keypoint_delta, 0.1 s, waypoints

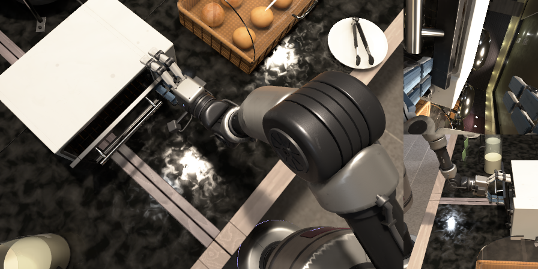R -129 667 361, -74 17 65, -13 -99 11, 120. Camera 930, -1 96 27, 100 1 0

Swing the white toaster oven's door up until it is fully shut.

R483500514496492504504491497
